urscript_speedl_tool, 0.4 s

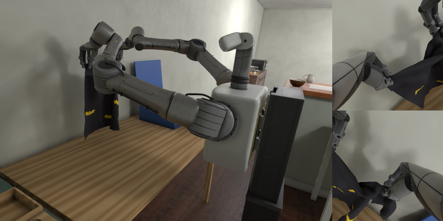R -302 166 1382, -19 98 10, -88 -21 41, 0, tips 16 38 135, 25 52 135, 8 55 137, -11 51 132. L -405 165 1198, -19 98 10, 75 22 -62, 0, tips 17 -39 135, 26 -52 135, 5 -54 136, -11 -51 132. Base. Camera 1426, 2 31 95, 100 -7 0

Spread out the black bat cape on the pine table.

speedl(in_tool([0.041, -0.093, 0.067, 0.14, 0.01, 0.00]), a=5) # right
rq_move(255) # right
set_thumb([0.000, 0.000, 0.000]) # right
set_index([0.000, 0.000, 0.000]) # right
set_middle([0.000, 0.000, 0.000]) # right
set_ring([0.000, 0.000, 0.000]) # right
speedl(in_tool([-0.017, 0.100, 0.068, -0.15, 0.03, -0.01]), a=5) # left
rq_move(255) # left
set_thumb([0.000, 0.000, 0.000]) # left
set_index([0.000, 0.000, 0.000]) # left
set_middle([0.000, 0.000, 0.000]) # left
set_ring([0.000, 0.000, 0.000]) # left
set_base([0.000, 0.000, 0.000])
